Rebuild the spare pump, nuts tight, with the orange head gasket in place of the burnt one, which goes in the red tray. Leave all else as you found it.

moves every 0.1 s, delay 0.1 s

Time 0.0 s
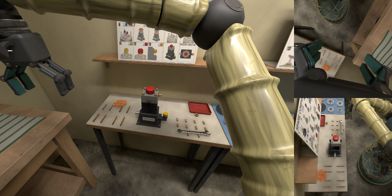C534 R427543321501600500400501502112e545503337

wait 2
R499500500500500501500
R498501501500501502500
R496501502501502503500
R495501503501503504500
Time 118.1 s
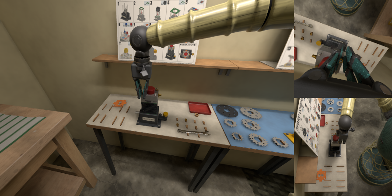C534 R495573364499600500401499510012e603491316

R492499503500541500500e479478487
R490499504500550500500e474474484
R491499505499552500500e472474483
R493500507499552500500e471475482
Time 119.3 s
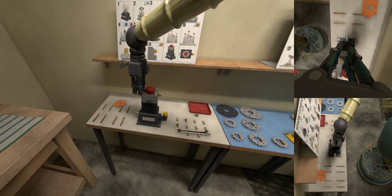C534 R491572373500600500543500590019e572467297

R499500492500459500500e527514517
R499500489500450500500e534519521
R501500489500449500500e534522521
R503499490500448500500e533524520
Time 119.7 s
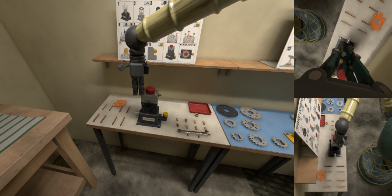C534 R490573369500600501486499599012e584474304

R505499491500449500500e532525520
R506499492500449500500e531526520
R508499494500449500500e528526519
R509499495500450499500e526526518
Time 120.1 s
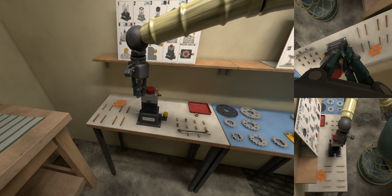C534 R493573366500600501420499561012e598485312

R509499497500453499500e522525516
R506499499500471500500e513516509
R502499500500490500500
R500499500500499499500
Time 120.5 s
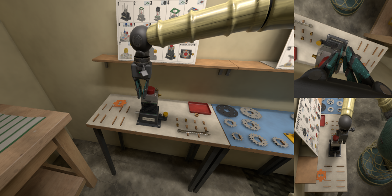C534 R495573364499600500401499510012e604492316

hold
hold
hold
R499499500500504500510
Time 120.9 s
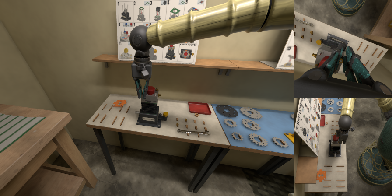C534 R495573364500600500401500510012e604492316

R496499501500521500507e490489494
R492499502500540500500e481479488
R490500503499550500500e475475484
R491500505499551500500e473475483
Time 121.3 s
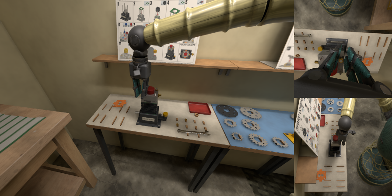C534 R493573365500600500418500557019e597484312

R494500507500550500500e472475482
R495499508500550500500e471476481
R496499509500551500500e470478481
R498500509500551500500e470479480
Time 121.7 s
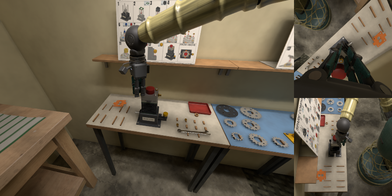C534 R491572369500600500481500598019e584474304

R500500509500550500500e469480480
R501499508500547500500e470482480
R501499505500529500500
R500500501501507500481
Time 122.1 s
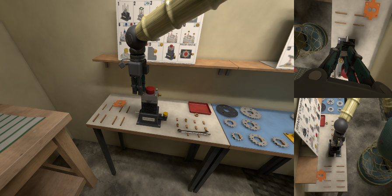C534 R491572372500600499543500590020e573467297

R500500497501480500500e514506507
R499500492500459500500
R500499489500450500500e533519520
R501498489500448500500e535523522
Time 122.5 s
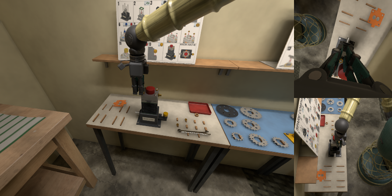C534 R491572370500600501495499600012e581472302

R503498490500449500500e533524521
R505498491500449500500e531524520
R507497492500449499500e530525519
R508499493500449499500e527526518
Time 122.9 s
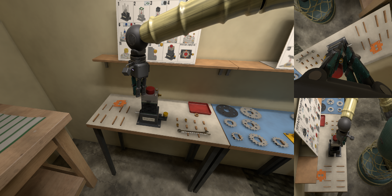C534 R492572366500600501427499568012e595482310

R508500495499450499500e525527517
R508499497500453500500e522525516
R505500499500471500500e514516510
R502500500500490500500
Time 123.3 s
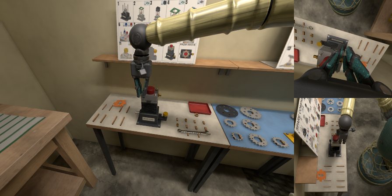C534 R495571364499600500401499512012e604492316

R500500500
hold
R500499500
R500491500
R502484497500501499500
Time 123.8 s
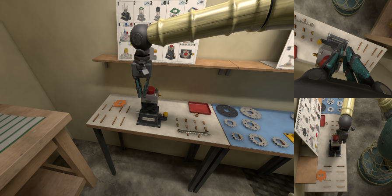C534 R495571364499600500401499510012e604492316

R513486484500507500500
R525495472500515500500e525492474
R536507472500520500500e532496472
R541519480499523500500e533500474
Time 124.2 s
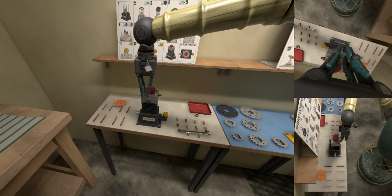C534 R503567357500600501403499525012e613488306

R541529494499524500500e529505481
R540534506499523500500e523508489
R537537514499522500500e519510495
R535537518500521499500e516511498
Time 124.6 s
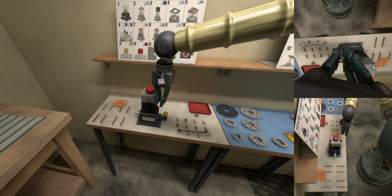C534 R521580355499600500418499557012e625492300

R534537518500521499500e513511500
R533537520500521500500e512511501
R533538521501520500500e509511503
R530539521501520499500e506510506
